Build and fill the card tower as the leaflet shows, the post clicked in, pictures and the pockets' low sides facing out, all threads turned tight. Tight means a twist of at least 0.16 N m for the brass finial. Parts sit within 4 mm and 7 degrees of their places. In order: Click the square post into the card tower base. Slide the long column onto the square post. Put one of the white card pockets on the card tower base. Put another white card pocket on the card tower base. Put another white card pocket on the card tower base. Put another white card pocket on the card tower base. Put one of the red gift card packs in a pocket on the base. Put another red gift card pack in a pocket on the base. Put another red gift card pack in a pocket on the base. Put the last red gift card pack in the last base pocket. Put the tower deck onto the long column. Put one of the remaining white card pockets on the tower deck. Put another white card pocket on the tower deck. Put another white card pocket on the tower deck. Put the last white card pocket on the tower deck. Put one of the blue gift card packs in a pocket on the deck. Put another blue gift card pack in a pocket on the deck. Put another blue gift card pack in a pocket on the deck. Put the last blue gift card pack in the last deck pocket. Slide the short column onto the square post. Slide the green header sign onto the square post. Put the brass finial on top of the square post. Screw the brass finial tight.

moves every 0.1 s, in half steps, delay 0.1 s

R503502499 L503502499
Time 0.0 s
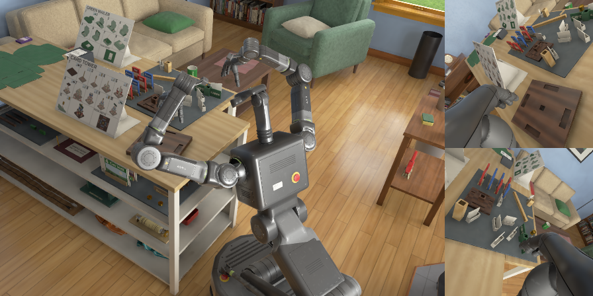C536 R529724691500600500442500582096t515488623i521606624m504606625r487607622l472604602e610715690 L468726612500600500558500418096t515512623i521394624m504394625r487393622l472396602e448732546

hold
Ri501500500r500489501l500498501
Ri502500500m501500500r500458494l502476507
Ri502500500m502500500r502437467l506446496
Rm502500500r503451448l507440468
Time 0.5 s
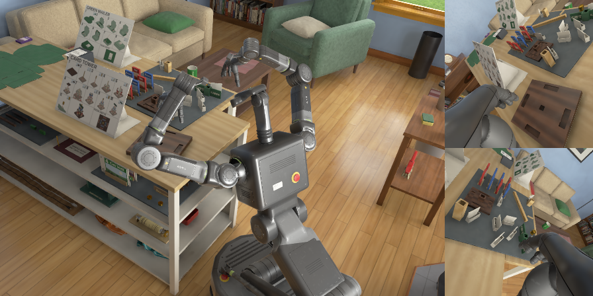C536 R529724691500600500442500582096t515488623i523605624m505606625r487576620l473588608e610715690 L468726612500600500558500418096t515512623i521394624m504394625r487393622l472396602e448732546

Rl505463455
R501500498l501490465
Rl500500486
Rr500500495l500501494
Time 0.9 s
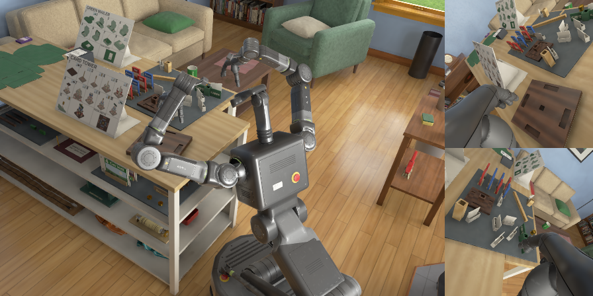C536 R529724691500600500442500582096t515488623i523606624m506606625r490540571l478538564e610715690 L468726612500600500558500418096t515512623i521394624m504394625r487393622l472396602e448732546

hold
R501504498497498501500r500500498
R499506497495496502500r500500499
R499510497492494503500e506500501
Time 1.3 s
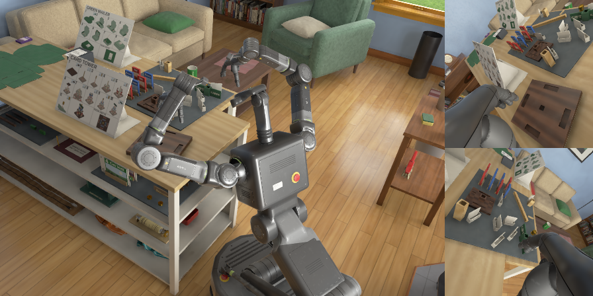C536 R529724690500600499442501581096t515488623i523606624m506606625r490540567l479539560e610715690 L468726612500600500558500418096t515512623i521394624m504394625r487393622l472396602e448732546

R495512496490494502500e512498499
R494514493485492504500e513498500
R493518492480490506500e514504502
R492520494477488507500e518506504
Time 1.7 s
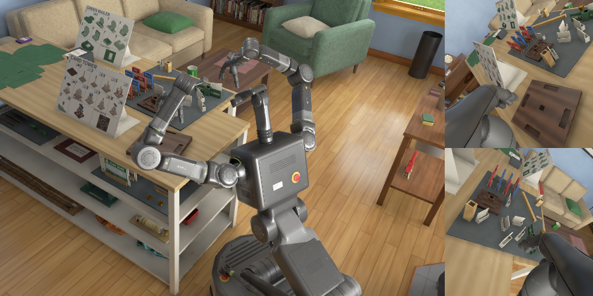C536 R527727689498600490438506578096t515488623i523606624m506606625r490540566l479539560e611715690 L468726612500600500558500418096t515512623i521394624m504394625r487393622l472396602e448731545

R490518493473488510500e518506504
R487512490471488515500e522506504
R487512490467488518500e526508505
R484506491463488523500e526508505
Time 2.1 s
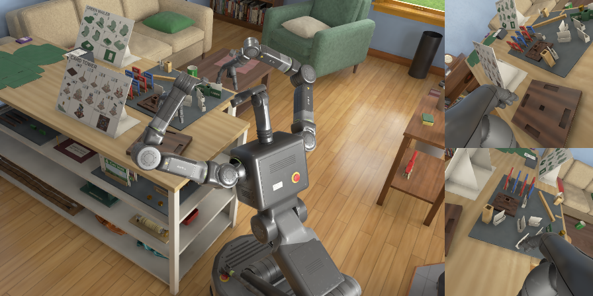C536 R524730687492596472431515570096t515488623i523606624m506606625r490540566l479539560e615716691 L468726612500600500558500418096t515512623i521394624m504394625r487393622l472396602e448732546

R485498493459492527500e529508504 L501500498
R484490497455496530500e531512505
R479480502453498536500e531512503
R476466500451502539500e528510502
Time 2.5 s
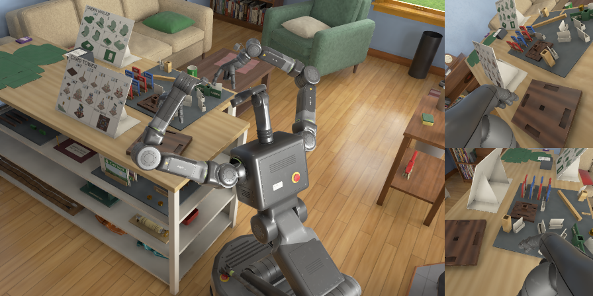C536 R520728685478581445424521561096t515488623i523606624m506606625r490540566l479539560e621718692 L468726612500600500558500418096t515512623i521394624m504394625r487393622l472396602e448732545

R474454495448506542500e525510503
R470440488443510542500e520506500
R465426480439512542500e513502500
R463420476433514540500e507500499
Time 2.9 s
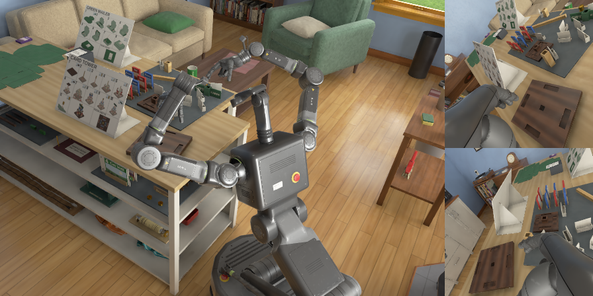C536 R514719684460552425420520557096t515488623i523606624m506606625r490540566l479539560e626720692 L468726612500600500558500418096t515512623i521394624m504394625r487393622l472396602e448731545

R464414477426514536500e502496496
R466416487421518532500e500496496
R468422503417522528500e497494497
R471430524413526522500e497494497
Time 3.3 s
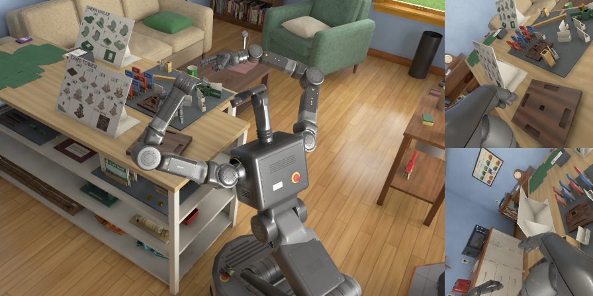C536 R505698680443493418421530553096t515488623i523606624m506606625r490540566l479539560e626719692 L468726612500600500558500418096t515512623i521394624m504394625r487393622l472396602e448732546

R475446544411528516500e497492497
R478472562409532511500e497494497
R481494575407536506500e500494496
R487522582406540499500
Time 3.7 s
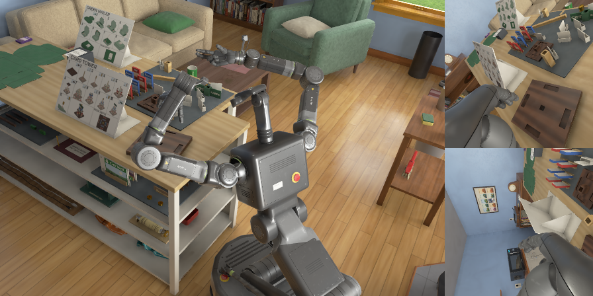C536 R499687690432446451427552544096t515488623i523606624m506606625r490540566l479539560e626718691 L468726612500600500558500418096t515512623i521394624m504394625r487393622l472396602e448731545

R490546584407540492500
R495568573407540488500e494490493
R505580557407538486500e494492495
R512586550403536486500e494492495
